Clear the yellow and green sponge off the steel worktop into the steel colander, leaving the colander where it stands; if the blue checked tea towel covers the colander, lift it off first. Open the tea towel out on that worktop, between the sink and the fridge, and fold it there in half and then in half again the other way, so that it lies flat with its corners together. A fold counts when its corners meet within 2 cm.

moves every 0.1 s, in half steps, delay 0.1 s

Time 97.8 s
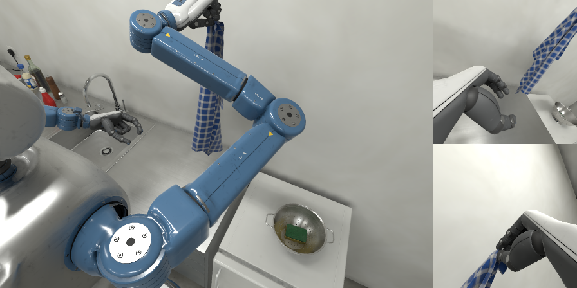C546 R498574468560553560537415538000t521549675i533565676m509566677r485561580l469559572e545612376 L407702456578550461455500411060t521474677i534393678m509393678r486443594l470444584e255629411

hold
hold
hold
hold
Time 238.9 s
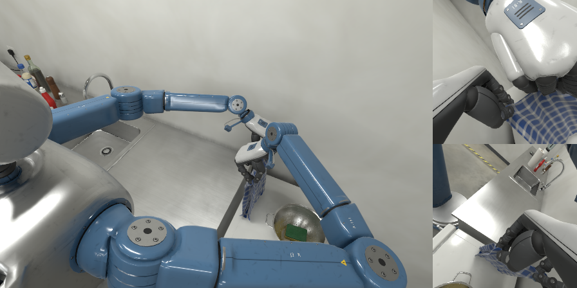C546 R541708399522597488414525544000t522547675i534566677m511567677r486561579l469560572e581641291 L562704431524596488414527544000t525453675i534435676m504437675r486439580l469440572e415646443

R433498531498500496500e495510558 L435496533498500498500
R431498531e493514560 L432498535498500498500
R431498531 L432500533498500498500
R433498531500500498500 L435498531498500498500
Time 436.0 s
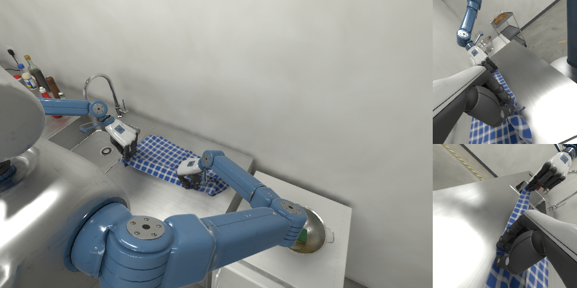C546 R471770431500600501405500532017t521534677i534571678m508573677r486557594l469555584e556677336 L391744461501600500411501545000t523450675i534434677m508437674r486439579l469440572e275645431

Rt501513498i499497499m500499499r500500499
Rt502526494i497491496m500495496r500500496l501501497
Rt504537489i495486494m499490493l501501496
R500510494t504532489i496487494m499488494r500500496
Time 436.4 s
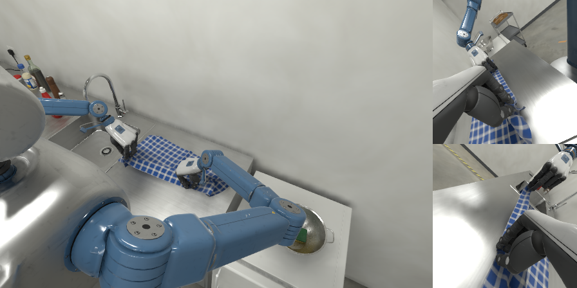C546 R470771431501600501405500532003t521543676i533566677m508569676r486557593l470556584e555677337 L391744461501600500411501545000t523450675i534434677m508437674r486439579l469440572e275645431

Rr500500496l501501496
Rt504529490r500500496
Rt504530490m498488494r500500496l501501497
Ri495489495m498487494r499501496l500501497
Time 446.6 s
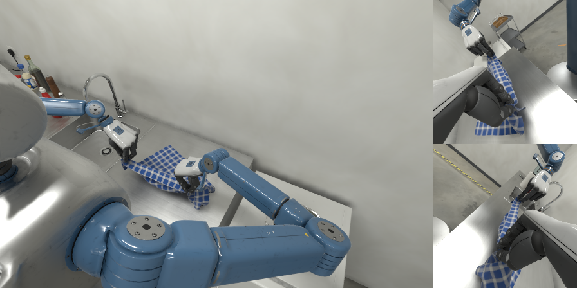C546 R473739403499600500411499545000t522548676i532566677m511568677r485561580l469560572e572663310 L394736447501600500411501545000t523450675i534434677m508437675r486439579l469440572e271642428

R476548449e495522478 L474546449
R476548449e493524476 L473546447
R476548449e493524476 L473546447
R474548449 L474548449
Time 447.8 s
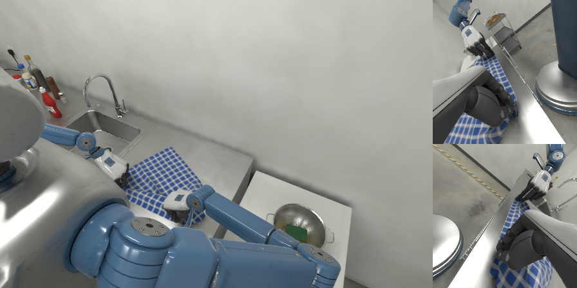C546 R462766382499600500411500545000t522548676i532566677m511568677r485561580l469560572e567676300 L384764426501600500411501546000t523450675i534434677m508437674r486439579l469440572e267647422

R504514504t501521493i499498499m497496496r500499502l501499502 L506512502t500484495i498499500m501498499r500501502l501501502
Rt500500499i502521504m500515500r500499505l502497507 Lt499503500i500484502m501478503r500502505l501503507
Rt499486500i503529502m499529502r500497512l501497510 Lt498516502i502471502m501470504r500503511l501502507
R500500496t499481501i502532500m499523501l501498509 Lt498521502i501472500m500474502r500502507l500502505
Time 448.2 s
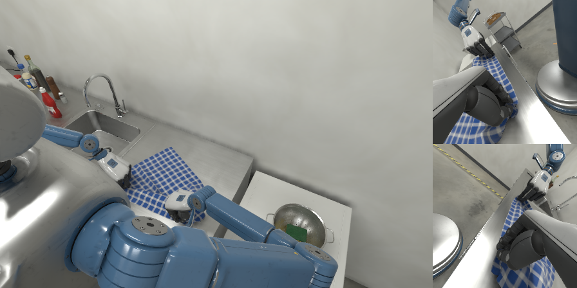C546 R463770384499600500411499545000t522550675i533569678m510571676r486560582l469558574e567677301 L385767427501600500411501546000t523448674i533429679m508432675r486440582l469442575e269650423

Ri499525498m498520501l500499505 L502498498t499516502i500482500m500480501l500501502
Rt500494501i498517498m499509500r500500503l500500502 Lt500506500i500492499m500490500r500500503l500500502
Ri499503500m500505501r500500502l500499502 Ll501500502
Ri501496501 Lr500500503l501500502
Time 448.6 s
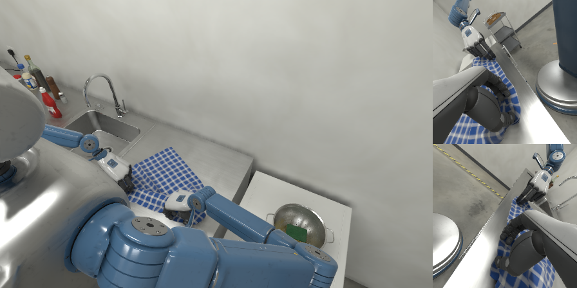C546 R463770384499600500411499545049t521533677i533606677m509600678r486557593l469556583e567677301 L385767427501600500411501546046t521467677i534401678m509400678r486443590l469443581e269650423

Ri501494501 Lr500500503l500500502
Rl501500500 Ll500500502
Ll500501502
Ll501501501
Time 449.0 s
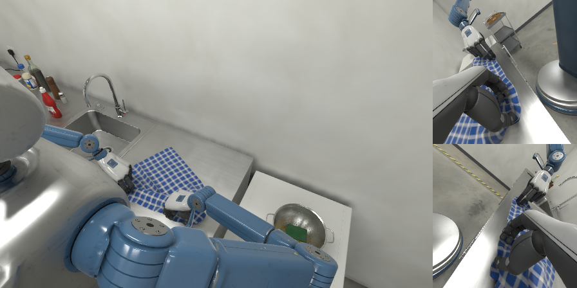C546 R463770384499600500411499545046t521533677i534600678m509600678r486557594l470555585e567677301 L385767427501600500411501546047t521468676i534400678m509400678r486443594l469444584e269650423

Ll501501501
hold
Rt500500499
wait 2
L500494498
R500492498t500500501 L500480498
R500484498 L502464498
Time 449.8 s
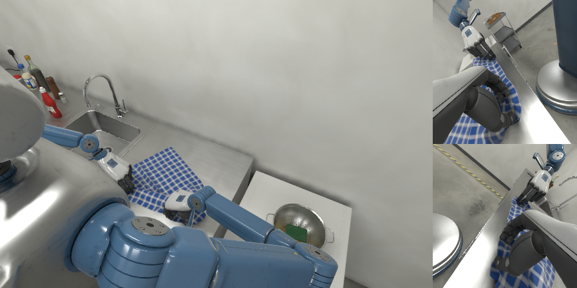C546 R463770384499600500411499545046t521533676i534600678m509600678r486557594l470555585e567677301 L385766427501600500411501546047t521468676i534400678m509400678r486443594l470445585e269650423

R500478496 L502452498
R502476496 L502446498
R502472498 L508444502
R500472498 L518446507
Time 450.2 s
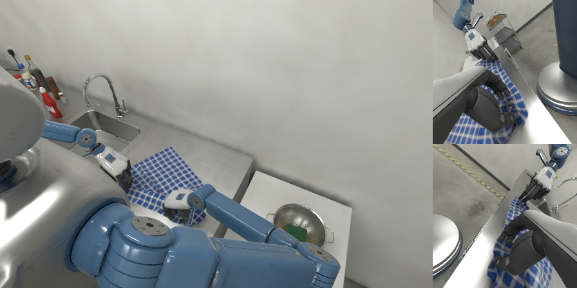C546 R463765384499600500411499545046t521533677i534600678m509600678r486557594l470555585e567676301 L386756427501600500411501545047t521468676i534400678m509400678r486443594l470445585e267646422

R500472498 L537454516500504500500e523500525
R498472500 L557460527500506500500
R494472502 L578464538500508500500
R490476504 L590468544498510500500
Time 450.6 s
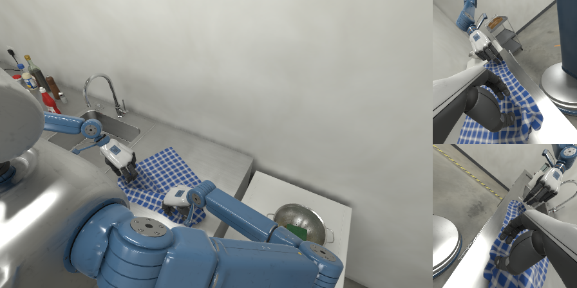C546 R462759384499600500411499545046t521533677i534600678m509600678r486557594l470555585e569673301 L397746434501600500413501549047t521468676i534400678m509400678r486443594l470445585e273647429

R484478505 L594472548500510502500
R478478509 L596472547500508500500
R473482511e492506532 L596472545502508500500e593524556
R469486514e490508537 L596472541502510500500e597518553
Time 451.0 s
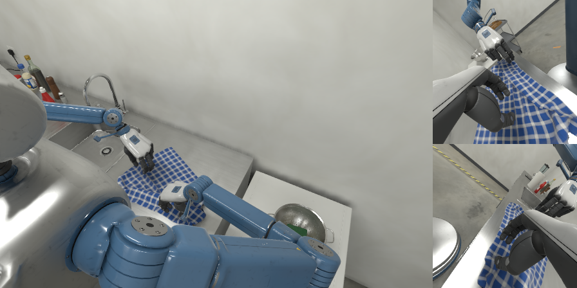C546 R458755387499600500411499545046t521533677i534600678m509600678r486557594l470555585e568674304 L415741443501600499416501554047t521468676i534400678m509400678r486443594l470445585e286652438

R467488516 L600478537502510498500e600518549
R467490516 L602486531502510498500
R467488514 L601494521502510500500
R469488514 L601502513502510500500
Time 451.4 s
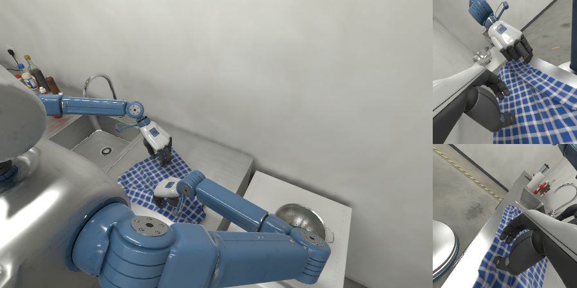C546 R452753390500600500411500545046t521533677i534600678m509600678r486557594l470555585e565677311 L436738451501600499421501561047t521468676i534400678m509400678r486443594l470445585e307656449

R469488516 L598510505502510498500
R467488516 L596516497504510498500
R467488516 L596520493504510498500e609520513
R471490513 L590520492502510498500e607516509
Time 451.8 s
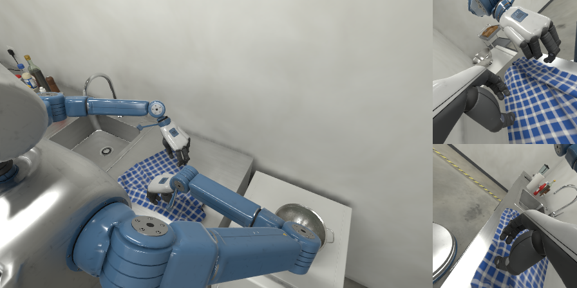C546 R445751394500600500411500545046t521533677i534600678m509600678r486557594l470555585e561680318 L458740453500600499426501567047t521468676i534400678m509400678r486443594l470445585e330662454

R482494507 L556512495502506498500
R492496500 L518504495
hold
L494498496502500498500
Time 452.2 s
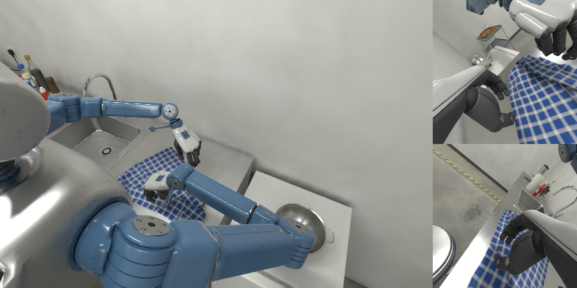C546 R442750396500600500411500545046t521533677i534600678m509600678r486557594l470555585e559682322 L468743453500600499428501570047t521468676i534400678m509400678r486443594l470445585e344664455

hold
hold
R500500500
R500500500 L498500502
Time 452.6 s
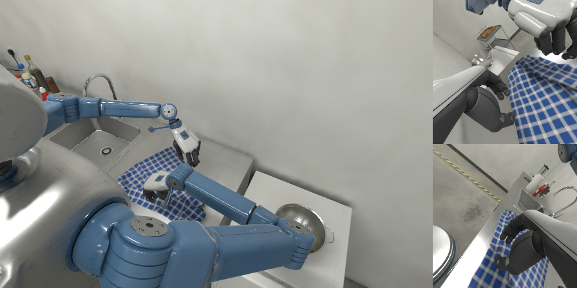C546 R442750396500600500411499545046t521533677i534600678m509600678r486557594l470555585e559682322 L467743453501600500428501570047t521468676i534400678m509400678r486443594l470445585e343664455

hold
hold
R498498498
L498498498
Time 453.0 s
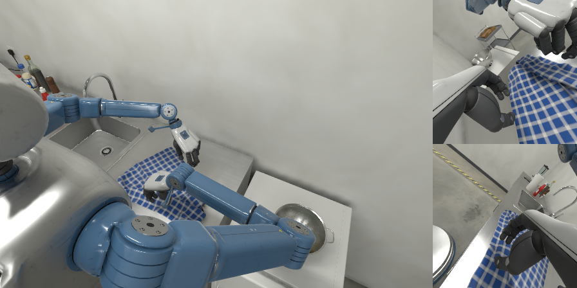C546 R442750396499600500411499545046t521533677i534600678m509600678r486557594l470555585e559682322 L467743453501600500428501570047t521468676i534400678m509400678r486443594l470445585e343664455

R496498500 L512502497500502500500
R488496505 L546510496500506500500
R482494509 L568514493500508500500
R484494507 L562512493
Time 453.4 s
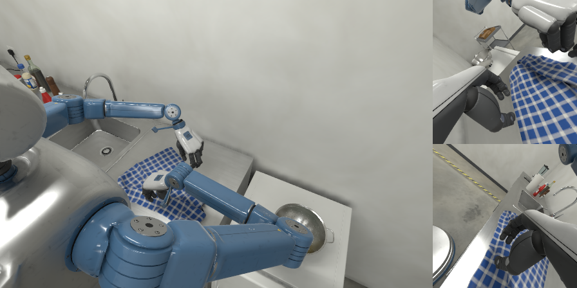C546 R440750397500600500411499545046t521533677i534600678m509600678r486557594l470555585e558682323 L473745453501600499430501572047t521468676i534400678m509400678r486443594l470445585e348665455

R490494504 L540506496502504500500
L516500497
hold
hold
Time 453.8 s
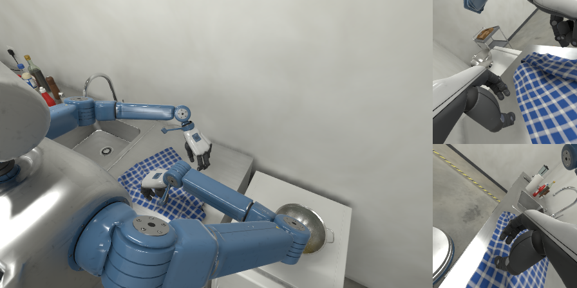C546 R438749398499600500411499545046t521533677i534600678m509600678r486557594l470555585e557683325 L481746453500600500432501573047t521468676i534400678m509400678r486443594l470445585e358667454

L498498498
hold
hold
L502498498
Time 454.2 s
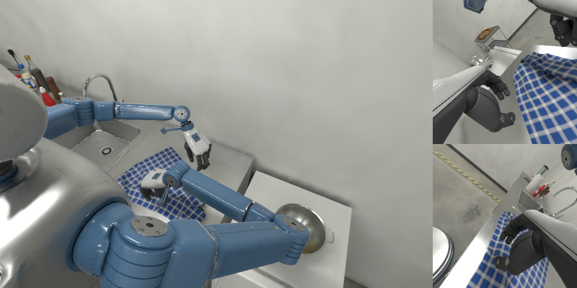C546 R438749398499600500411499545046t521533677i534600678m509600678r486557594l470555585e557683325 L481746453501600500432501573047t521468676i534400678m509400678r486443594l470445585e358667454

hold
hold
hold
R494514496 L499510484500504500500
R492530494 L503526470500508500500
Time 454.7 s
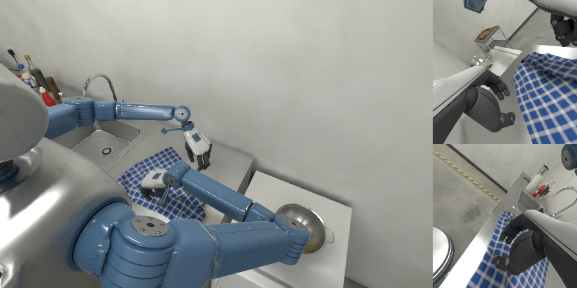C546 R438749398499600500411499545046t521533677i534600678m509600678r486557594l470555585e557683325 L481746453501600500432501573047t521468676i534400678m509400678r486443594l470445585e358667454

R488544493 L504540456500512500500e525520489
R486548493 L506544452500514500500e527520487
R486550493 L506548450500514500500
R490546492 L506546452500514500500
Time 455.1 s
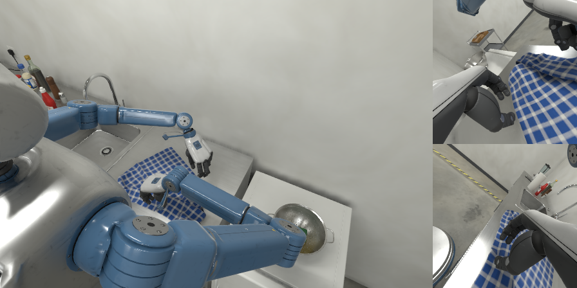C546 R436758397500600500411500545046t521533677i534600678m509600678r486557594l470555585e554687324 L482754445501600500438501579047t521468676i534400678m509400678r486443594l470445585e362670452

R492536494 L502536466500510500500
R496524496 L499530482
R496522498 L498526492
R498522498 L498524496
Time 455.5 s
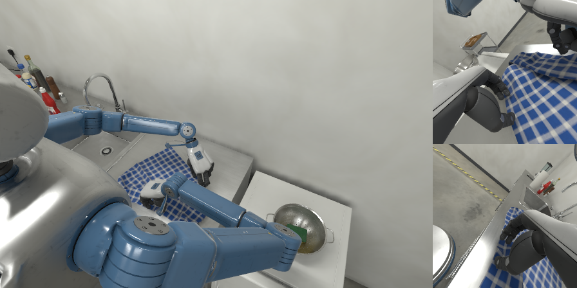C546 R435766396500600500411500545046t521533677i534600678m509600678r486557594l470555585e551691323 L483763438500600499444501583047t521468676i534400678m509400678r486443594l470445585e365675449

R498520498 L498522498
R500518498 L498522498
R498510498 L498514498
Lt500499500
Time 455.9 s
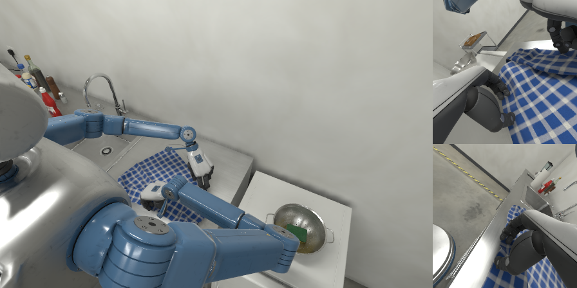C546 R435770396500600500411500545046t521532677i534600678m509600678r486557594l470555585e550692322 L483768437500600499444501583047t521468676i534400678m509400678r486443594l470445585e366678447

R500510500 Lt500498500i499501500m500501500r500500499
Rt501501500 Lt500494499i499503499m500503499r500500497l500499498
Lt501490499i499505499m500504499r500500496l501500496
Lr500500496l501499496
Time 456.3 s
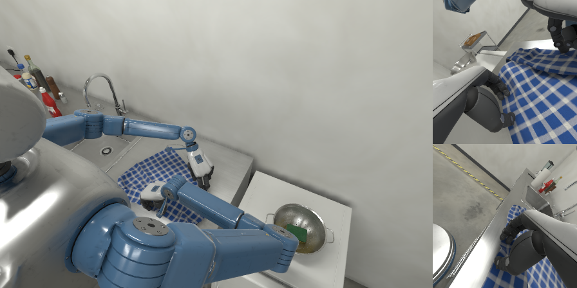C546 R434770396500600500411500545047t521532677i534600678m509600678r486557594l470555585e550692323 L483768437500600499444501583045t521467676i533401678m509401677r486443593l470444584e367678447

Lt501495499r500500496l501499496
Lt500499500r500500496l501499496
Lt500502501r500500496l500499497
Lt500503501i501500501m500500501r499499496l500499497
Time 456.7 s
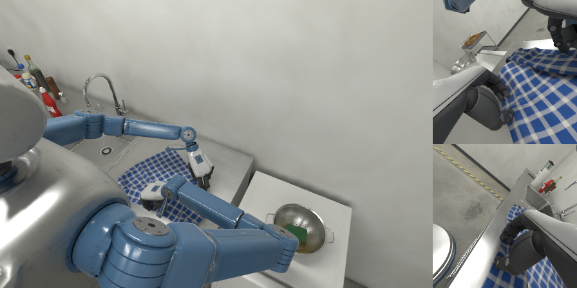C546 R434770396500600500411500545047t522532677i534600678m509600678r486557594l470555585e550692323 L483768437501600499444501583034t522460675i533405677m509404677r486443588l470443579e367678447

Lr499498498l500500499
Rt500502499 Lt500493499i500504500m500505499r499499500l500500501
L496506498t501481495i499510498m500511497r500499500l500500501
L498506496t502471491i498515496m500515495r500499498l500499499
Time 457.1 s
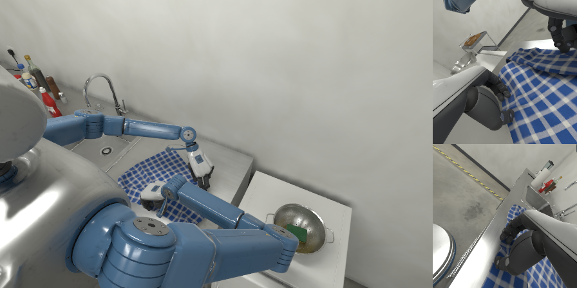C546 R434770396500600500411500545046t522532676i534600678m509600678r486557594l470555585e550692323 L484768437501600499444501583030t522458675i533407677m509406677r486442585l469443577e367678447

Rt500502500 L498504498502502500500t502476492i498514497m499512496r500499497l501499497
Ri499500501 L498502498t502485495i499510498m499509497r500499496
Rt500500501i499500500m500498499 L498500498m500506499l500499497
Rt500504500i500498500m500496499r500500498l500501498 Lt501489497i499509498m500507499r500499497
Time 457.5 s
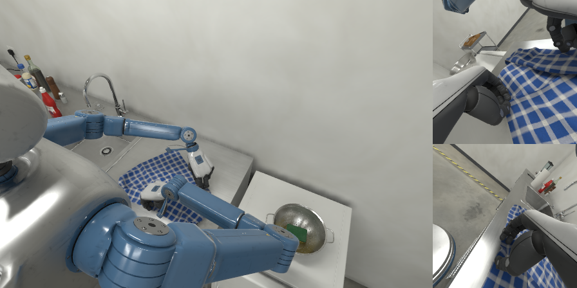C546 R434770396500600500411500545046t521533676i534600678m509600678r486557594l470555585e550692323 L484769437501600500444501583000t523437669i532418675m508418673r486441582l470442575e367679447

Rt500506499i500497499m500495498r500500496l501500496 L500502496500500500500t501488496i499510497m500507498r499498498
Rt500504500m500497500r500500496l501501496 Lt501487496i499511497m500508498
Rt500501500i500499500m500499500r500500496l501501496 Lt501485494i499512496m500509497
R500508496m500501501r500500496l500501497 L500502496i498513496
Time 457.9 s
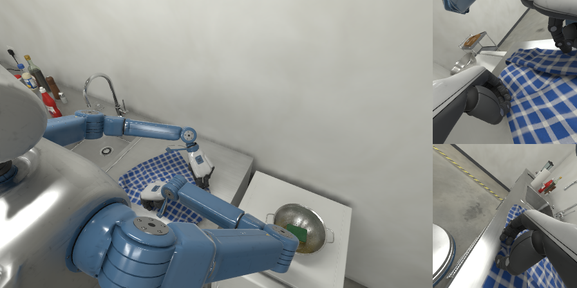C546 R434770396500600500411500545039t521536676i533597677m509595677r486557590l470556581e550692323 L484769437501600499444501583000t524437671i533419676m508421674r485439580l469441573e367679447

Rr500501497 L500504494t501483494m499509497
Rt500499500r500501500l501500500 Li498514496e508496502
Rl500500502 L498504496t501482493m499509497
Rt500498501r500500503 L500504496t501481492i498515495m500509496
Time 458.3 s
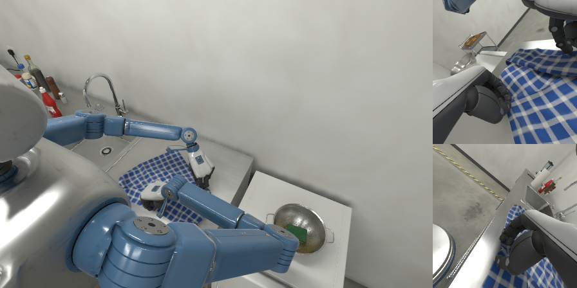C546 R434770396500600500411500545039t521536676i533597678m509596678r486558587l470557578e550692323 L484768436501600499444501583000t524438672i533420677m508423674r485439580l468441573e367678447

Rl500499502 Lt501481492
Rr500499502l501499502 L498504494t501480492i497515495m500509497
Rr500500502 L498504494
Lm499509496
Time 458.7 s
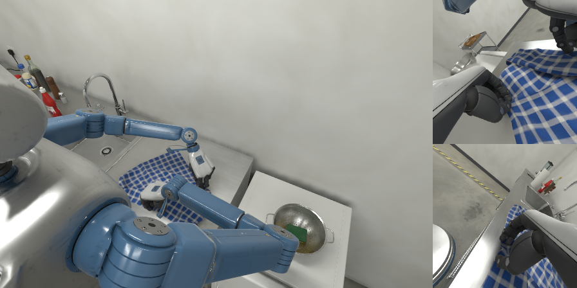C546 R434770396500600500411500545039t521536676i533597678m509596678r486558590l470556581e550693323 L485768436501600499444501583000t524437673i534421677m509425675r485439580l468441573e368678447

Rr500500501l500500501 Lt501479491i497514495m499510495
L498506496
Rr500500501 Li497514494m500510495
Lt501478490i497515494m500510495
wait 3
L498490496
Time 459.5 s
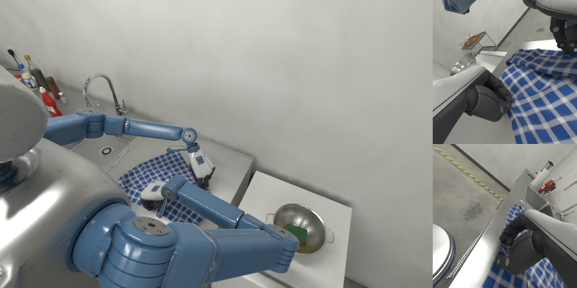C546 R434770396500600500411500545039t521536676i533597678m509596678r486558592l470556583e550693323 L485768436501600499444501583000t524436673i534424677m509427675r485439580l468441573e368678447

L498474498
L500458500m499510495
L498450502
L498448508500498500500
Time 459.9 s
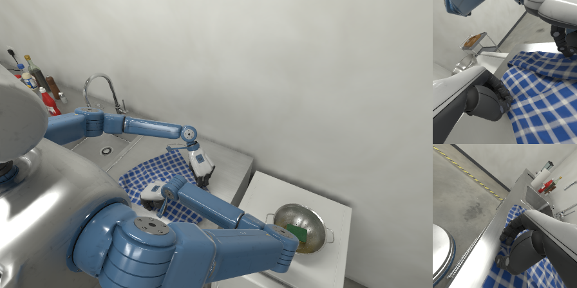C546 R434770396500600500411500545039t521536676i533597678m509596678r486558592l470556583e550693323 L485764436501600500444501583000t524434672i534424678m508430674r485439580l468441573e367676448

L501450518500494500500
L503450530500490500500e501474514
L506450540500486500500e501472514
L506450548498484500500l501500499e501474512
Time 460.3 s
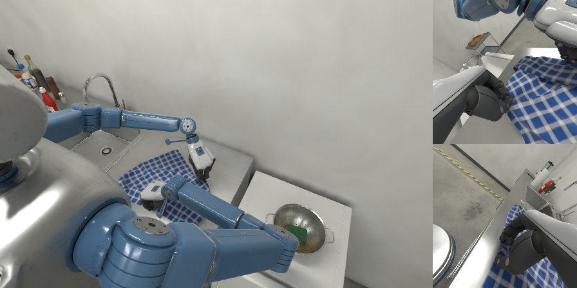C546 R434770396500600500411500545039t521536676i533597678m509596678r486558592l470556583e550693323 L485753439501600500441500581000t524434672i534423678m508431674r485439580l468441573e365671451

L504456550500484500500t501479491
L507464556500484500500i496516494
L509476556500484500500
L511492556500486500500m500507496
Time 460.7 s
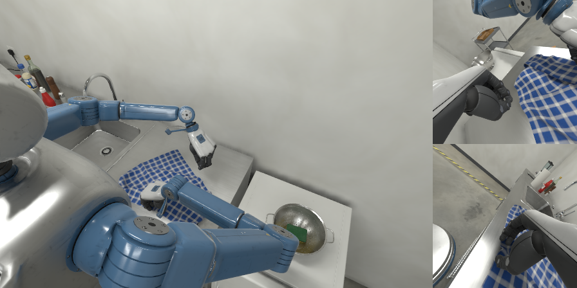C546 R434770396500600500411500545039t521536676i533597678m509596678r486558592l470556583e550692323 L487744450501600500432501573000t524434673i534423678m508431674r485439580l469441572e363666454

L513502553502488500500t501479490i496517493
L510514548502490500500
L510522546502490500500t500486493i497513495m499504499r500499497l499499498e528502495
L510526546502490500500t498493497i498509497m499500501l499499497
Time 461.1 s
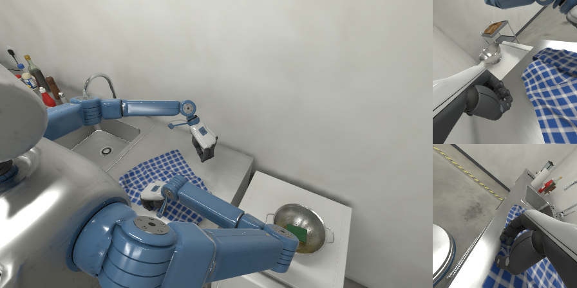C546 R434770396500600500411500545039t521536676i533597678m509596678r486558592l470556583e550692323 L489745463500600499425501566000t524434673i534423678m509431674r485439579l469441572e368666453

L510526546502492498500t497501499i499505498m499497502r500499497
L506524538502494498500t497508502i500501500m500493503r500498497l500498498
L505518528502494500500t497508501m500493503r500500502l501501502
L503508514r500502505l502502505
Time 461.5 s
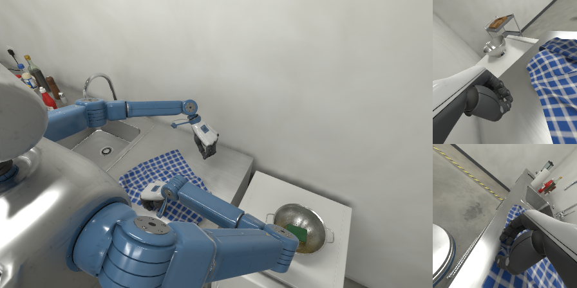C546 R434770396500600500411500545039t521536676i533597678m509596678r486558592l470556583e550692323 L492750473501600499421501561000t523438674i535423678m508427676r486438576l467439569e373667452

Lt499498499i499503499m500501500r500503507l502503507
Lt499507502i500501500m500499501r501504515l502504514
Lt500504502i500501500m501502501l501503511
Lt500503502
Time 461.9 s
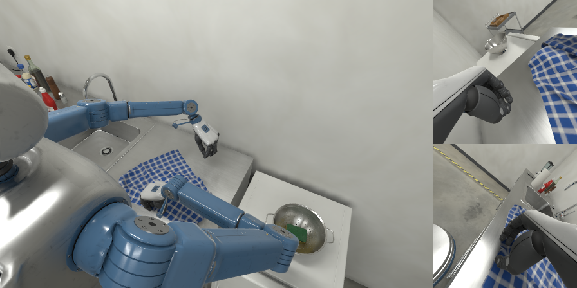C546 R434770396500600500411500545039t521536676i533597678m509596678r486558592l470556583e550692323 L492751474501600499420501560000t521442674i534425678m508425677r486441585l469443577e373667452

Li500501500r499500503
Lt500497500
L496498498t500497500l501500500
Lt500497501i499501500m500501500
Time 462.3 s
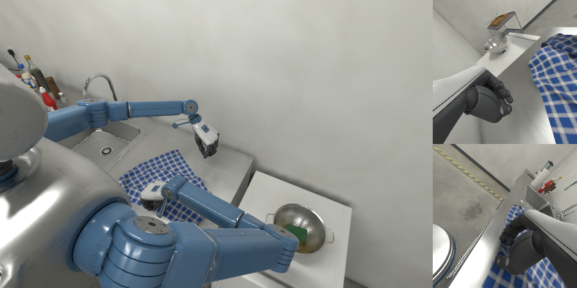C546 R434770396500600500411500545039t521536676i533597678m509596678r486558592l470556583e550692323 L492751474501600500420501560000t521445676i534426678m509426679r486443594l469444584e373667452

Lt500497501
Lt501493497i498505498m500505497r500500499l500500499
Lt502484494i498509497m500509495r500500496l500500497
R498498498500500500500 Lt503475490i497512495m499512493l501500496
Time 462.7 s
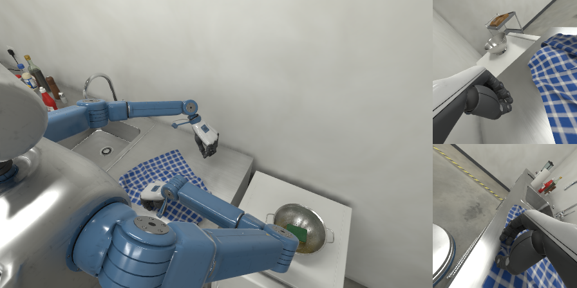C546 R434770396500600500411500545039t521536676i533597678m509596678r486558592l470556583e550692323 L492751474501600500420501560000t521441677i533427678m509426678r486443594l470444584e373667452

Lt504469486i496515493m498515492r500500496l501499496
Rm500499500 Lm498514492r500500496l501499496
R500500498 Lt504472487i497513494r500500496
Lt504473487m500512493r500499496l501499497
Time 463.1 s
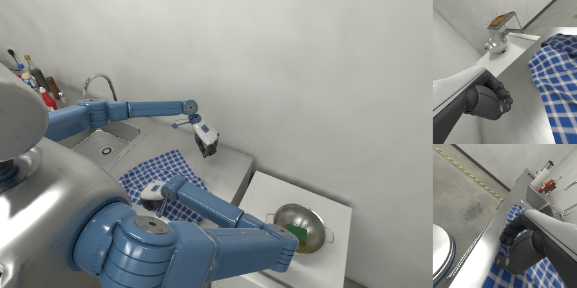C546 R434770396500600500411500545040t521535677i533597678m509596678r486558592l470556583e550692323 L492751474501600500420501560000t520438675i533428677m507429677r486443588l470443579e373667452

Lm499512493r500500497l500500498
R500492498 L494498490500502500500t503480490i498507496m500507495
R498478498 L487496479500506500500t500504498i501490501m501492500r500500503l501500502
R496464500 L483496469500508500500t499526502i502476502m502474503r500500506l501503504
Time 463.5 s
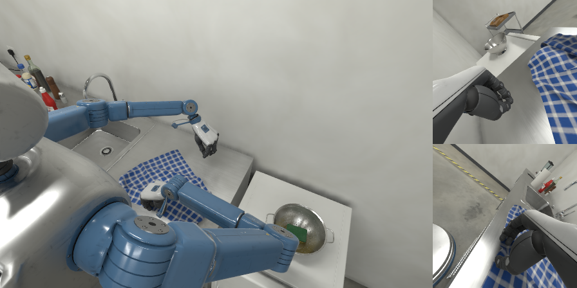C546 R435769396500600500411500545040t521534677i533597678m509595678r486558592l470556583e551692323 L491751473501600500421501561000t521436674i534427677m506429676r486443585l469443576e371668452

R492458500t500498500i500503500m500505500r500500502l500500502 L480494463500510500500t498535503i501473502m499471504r500501505l501501508
R478466507 L480494461500510500500t499528503i500479501m501477503r499500503
R459480518 L482494463500510500500t500512500m501490500r499500503
R445492525 L480496465498510500500t501502500i499498499l500500501
